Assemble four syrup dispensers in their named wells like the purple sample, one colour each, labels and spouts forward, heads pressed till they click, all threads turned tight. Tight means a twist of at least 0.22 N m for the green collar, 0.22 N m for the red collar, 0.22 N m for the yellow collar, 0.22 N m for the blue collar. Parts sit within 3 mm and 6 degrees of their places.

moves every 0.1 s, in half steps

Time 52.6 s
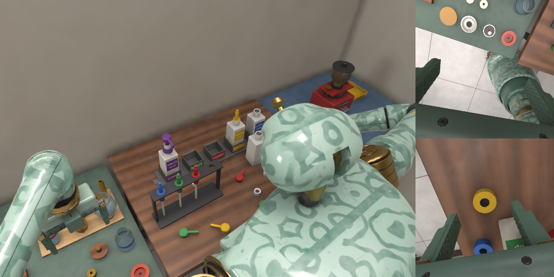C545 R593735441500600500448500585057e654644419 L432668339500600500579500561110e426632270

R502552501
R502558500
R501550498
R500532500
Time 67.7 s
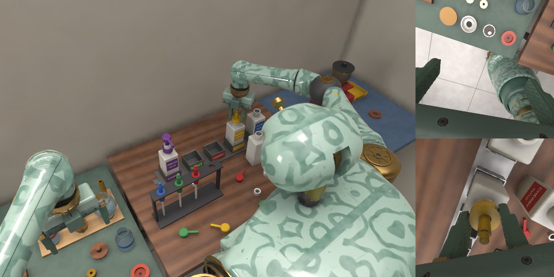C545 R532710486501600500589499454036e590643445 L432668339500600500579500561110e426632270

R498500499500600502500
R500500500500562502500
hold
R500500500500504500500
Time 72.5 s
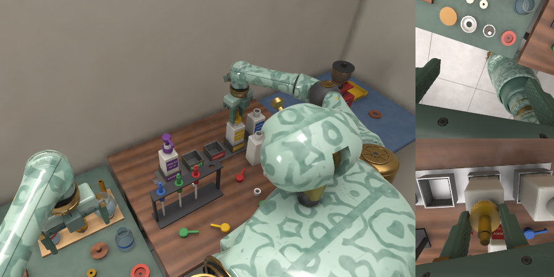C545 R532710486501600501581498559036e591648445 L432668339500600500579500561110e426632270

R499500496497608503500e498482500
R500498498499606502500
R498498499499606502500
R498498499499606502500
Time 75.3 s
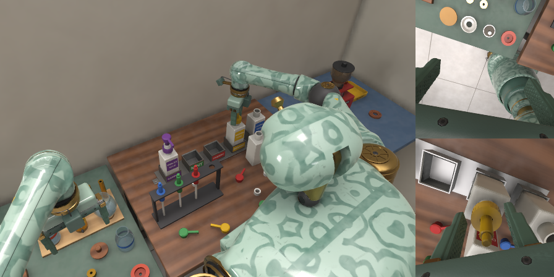C545 R532710486500600500531500595050e591650445 L432668339500600500579500561110e426632270

R502500500500386500500
R500500500502384500500
R500500498502384500500
R500498498500384500500
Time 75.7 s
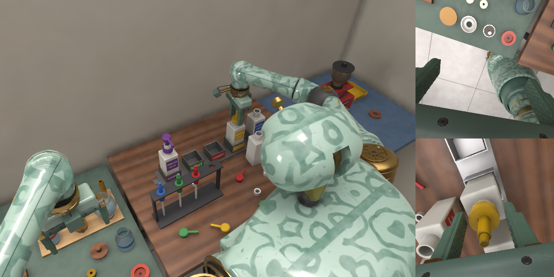C545 R532710486500600500448500585050e591653444 L432668339500600500579500561110e426632270

R500498500500384500500
R500498500502392501500e500504502
R502500500502434500500
R502500500500476500500
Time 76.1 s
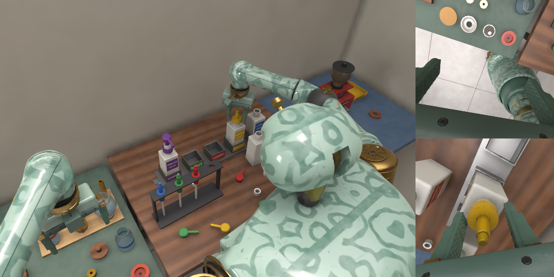C545 R532710486500600500404500530050e591654444 L432668339500600500579500561110e426632270

hold
hold
R500498498500500500478
hold
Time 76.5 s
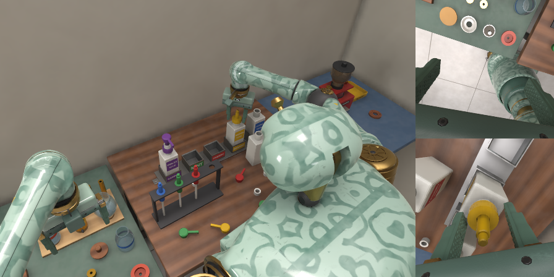C545 R532710486500600500404500528048e591654444 L432668339500600500579500561110e426632270

hold
hold
R500500500500510500500
R500500500500550500500
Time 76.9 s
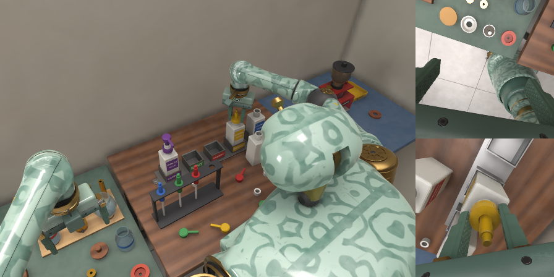C545 R532710486500600500405500530036e591654444 L432668339500600500579500561110e426632270

R502500500500592500500
R502500500500612500500
R500500498498616500500
R500500498498618500500
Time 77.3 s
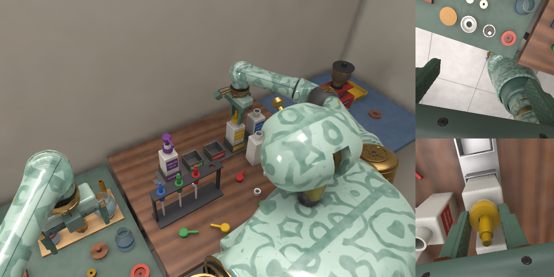C545 R532710486500600501452499588036e591653444 L432668339500600500579500561110e426632270

R500500498498618500500
R501500498498618500500
R500500498496618501500
R500500498496616501500e496482501
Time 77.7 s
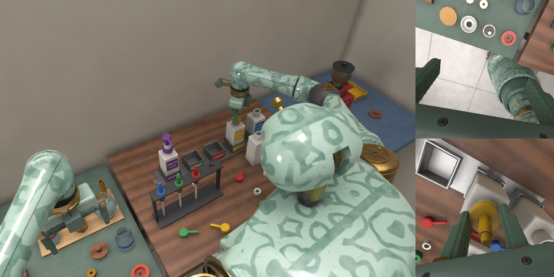C545 R532710486501600501538499592036e591650445 L432668339500600500579500561110e426632270

R499500496498616500500
R499498496499618502500
R499498496499616502500
R497498497499616502500
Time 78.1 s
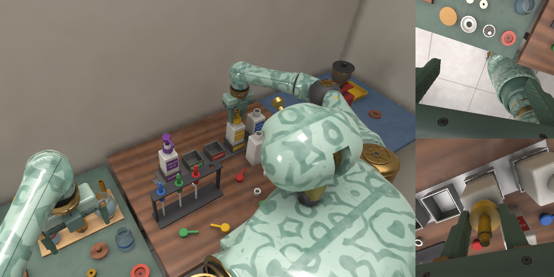C545 R532710486502600501596498530036e591647445 L432668339500600500579500561110e426632270

R498498499499618502500
R498498499499618504500
R498500499501610504500e502482501
R498500499500580502500
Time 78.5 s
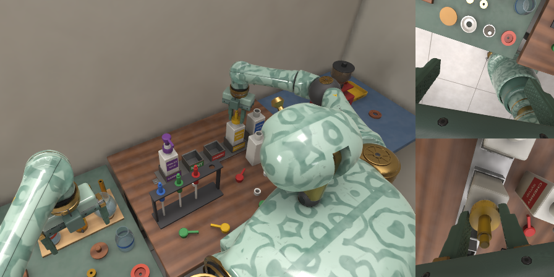C545 R532710486501600500585499447036e590644445 L432668339500600500579500561110e426632270

R498500499500548502500
R498498500500526502500
hold
hold
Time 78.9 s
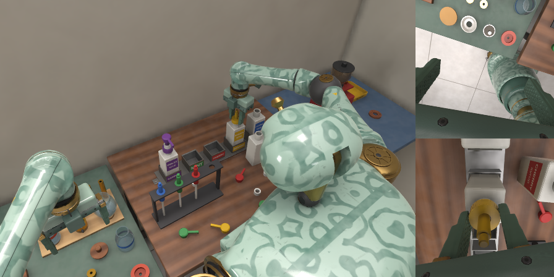C545 R532710486500600500571499430036e590643445 L432668339500600500579500561110e426632270

R498498500500510500500
R498498500500518500500
R500500500500514502500
hold
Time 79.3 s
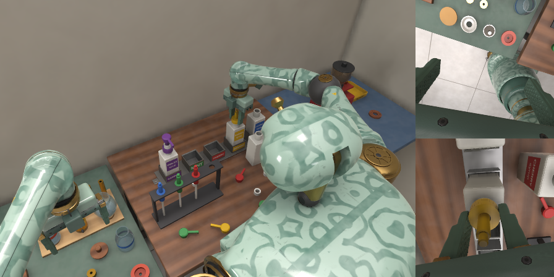C545 R532710486500600499565499424036e590642445 L432668339500600500579500561110e426632270

hold
R500498500500502500490
hold
hold
R500498500500516500500
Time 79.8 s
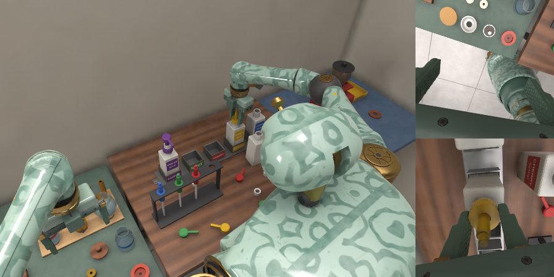C545 R532710486500600499564500423035e590642445 L432668339500600500579500561110e426632270

R500498500500528500500
R500498500500522500500
hold
hold
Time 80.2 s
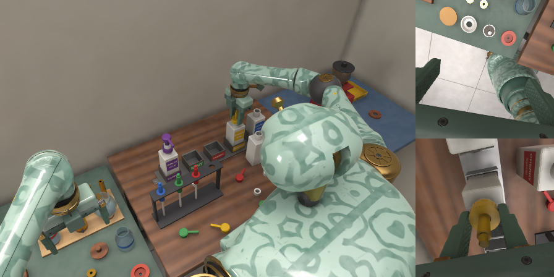C545 R532710486500600499556499417035e590642445 L432668339500600500579500561110e426632270

R500498498500506500540
hold
R500500500
hold
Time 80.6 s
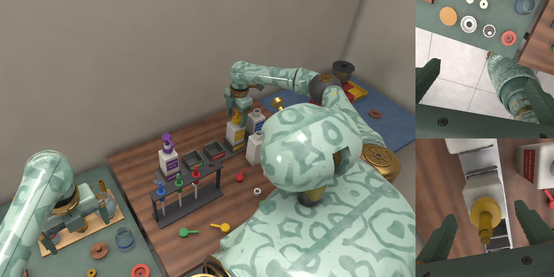C545 R532710486500600499554499416075e590642445 L432668339500600500579500561110e426632270

R502496500500500500500
R501478498502490500500
R501458498502476500500
R503446497500444500500
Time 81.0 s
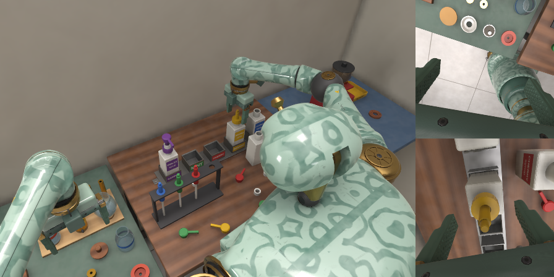C545 R532704486500600500565500424075e591640445 L432668339500600500579500561110e426632270

R509444494500414500500
R514450488500400500500
R517458486500398500500
R522468480500398500500
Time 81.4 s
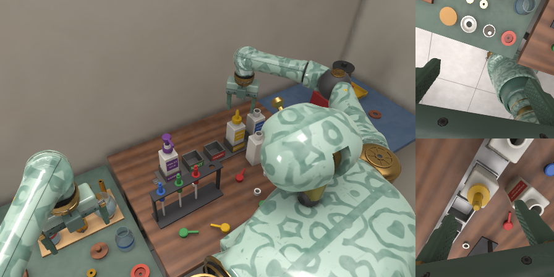C545 R535694483500600500599500488075e596638445 L432668339500600500579500561110e426632270

R525480477500398500500
R529492474500398500500
R530502472500398498500
R531510474500398498500
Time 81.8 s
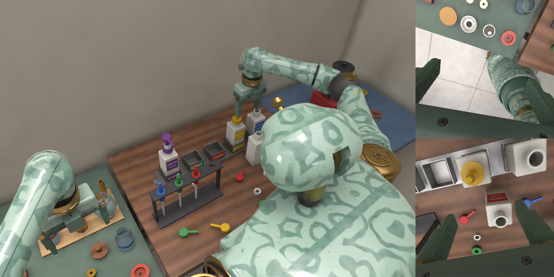C545 R541693477500600500579500561075e604640445 L432668339500600500579500561110e426632270

R529514474500398500500e534514496
R529520474500398500500
R529524474500398500500
R529528474500398500500
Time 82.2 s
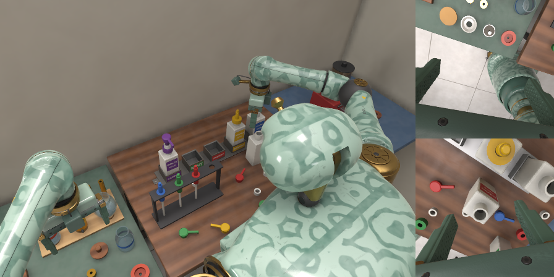C545 R547698472500600500514500599075e613645443 L432668339500600500579500561110e426632270

R527530475500402500500
R525532477500414498500
R520532481500432498500
R511520487500462500500
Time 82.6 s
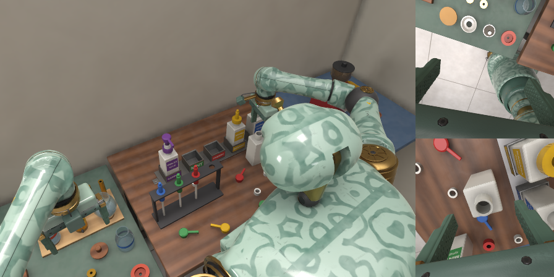C545 R552705468500600500457500590075e619650441 L432668339500600500579500561110e426632270

hold
R502500500500498500500
R500500500
hold
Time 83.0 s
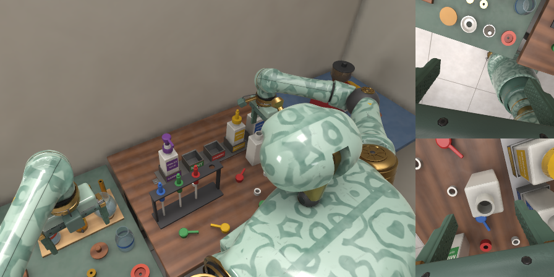C545 R552705467500600500455500589075e619650441 L432668339500600500579500561110e426632270

R500498500500498500500
R500492500500484500500
R500486500500466500500
R500488500500440500500
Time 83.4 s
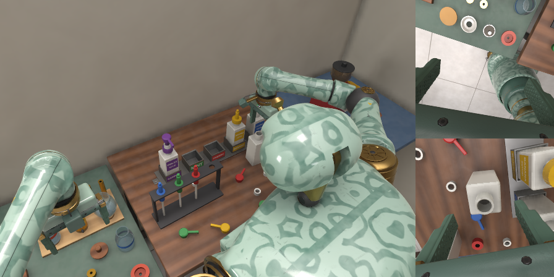C545 R552703468500600500439500579075e619650441 L432668339500600500579500561110e426632270

R502492500500416500500
R502498500500406500500
R500504500500404500500
R500506500500404500500
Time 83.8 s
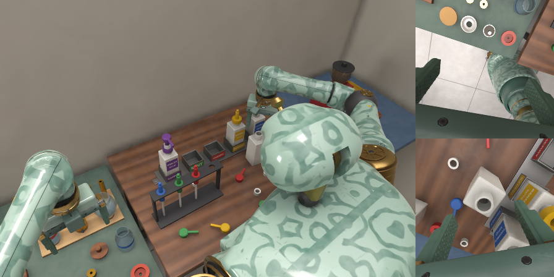C545 R552704468500600500402500521075e619653441 L432668339500600500579500561110e426632270

R502506500500404502500
R502506500502406501500
R500506500502416500500
R500504500500450500500
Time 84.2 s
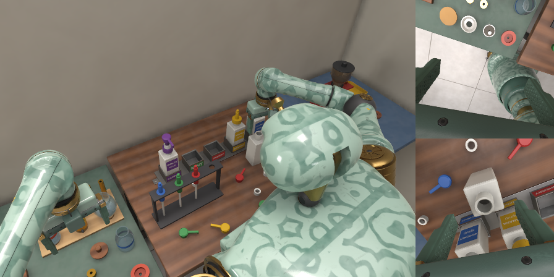C545 R552705468500600500409500458075e619656440 L432668339500600500579500561110e426632270

R500500500500482500500
hold
hold
R500514498
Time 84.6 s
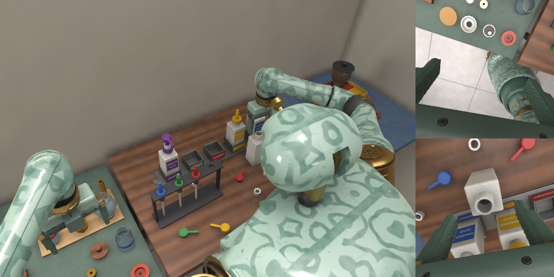C545 R552705468500600500411500455075e619656440 L432668339500600500579500561110e426632270

R500532498
R501552498
R501566498
R500568498
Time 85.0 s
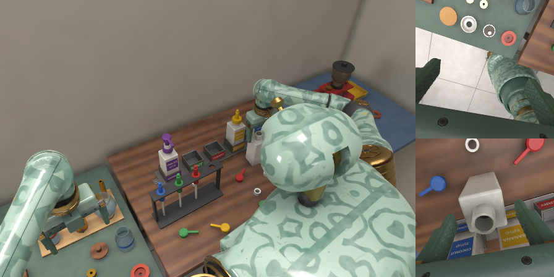C545 R552718467500600500411500455075e619661439 L432668339500600500579500561110e426632270

R500560500
R500546500
R502530500
R502514500
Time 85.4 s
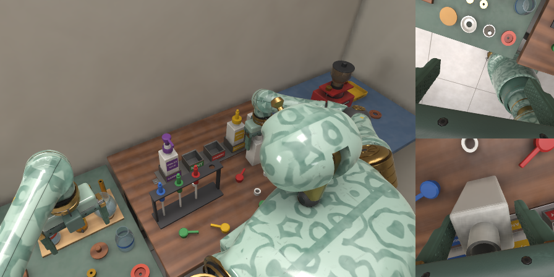C545 R552727467500600500411500455075e618666438 L432668339500600500579500561110e426632270

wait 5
R500498500
hold
hold
R500498500500500500477
hold
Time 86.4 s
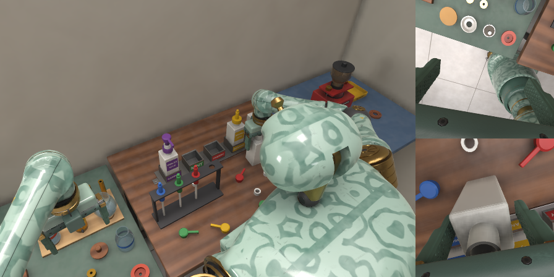C545 R552727468500600500411500455070e618666438 L432668339500600500579500561110e426632270

hold
hold
R500496498500502500500
R494480493500512500497
R486462487500528500500
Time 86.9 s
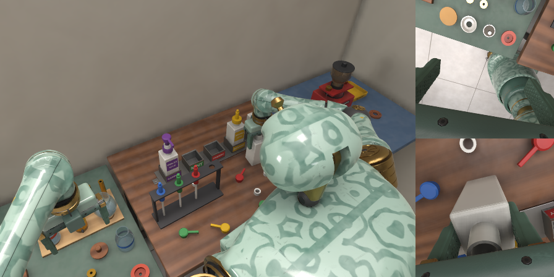C545 R551725467500600500409500459055e618665438 L432668339500600500579500561110e426632270

R472456478500558500500
R458458473498588500500
R453464474498600500500
R452470479500602500500
